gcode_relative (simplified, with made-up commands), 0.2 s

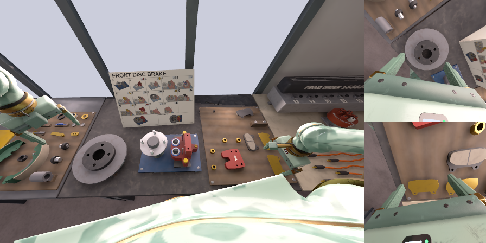R 208 -451 60, 0 0 -100, 100 -4 0, 110. L 431 367 224, -1 0 -100, 57 -82 0, 100. Base. Head -12 54. Camera 118 -15 595, 57 -12 -81, -21 -98 0

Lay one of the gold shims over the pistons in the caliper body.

T1 G91 G1 X-10.5 Y-21.9 Z-14.4 A0.1 B-0.1 C-6.3 S109.8
